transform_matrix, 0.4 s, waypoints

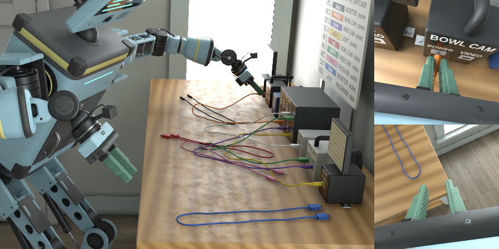R 482 -414 154, 69 14 -71, 19 -98 0, 30. L 501 788 49, 66 25 -71, 37 -93 1, 11. Base. Camera 1003 -1454 679, -33 89 -33, 93 36 4
right matrix: 0.695 0.190 0.693 0.482 0.131 -0.982 0.137 -0.414 0.707 -0.004 -0.708 0.154; gripper: 0.030
left matrix: 0.653 0.372 0.660 0.501 0.271 -0.928 0.255 0.788 0.707 0.013 -0.707 0.049; gripper: 0.011
base: 0.000 0.000 0.000

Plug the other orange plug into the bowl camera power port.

right matrix: 0.696 0.190 0.693 0.483 0.131 -0.982 0.137 -0.414 0.706 -0.004 -0.708 0.153
left matrix: 0.654 0.365 0.662 0.513 0.263 -0.931 0.253 0.792 0.709 0.008 -0.705 0.049; gripper: 0.000
